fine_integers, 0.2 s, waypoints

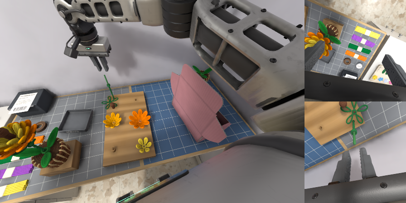R 565 6 1012, 13 -6 -99, 42 91 0, 19. L 266 360 1156, 0 0 -100, 0 100 0, 110. Base. Head -22 52. Camera 110 -29 1300, 57 -24 -78, -38 -92 0
56467,592,101191,6507,29344,-444,1852,26579,35996,115603,2,31413,2,11000,0,0,0,-3918,9019

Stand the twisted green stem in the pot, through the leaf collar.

56228,800,100339,6347,29366,-469,1852,26566,36019,115590,3,31413,0,11000,26,-4,-2,-3750,8888
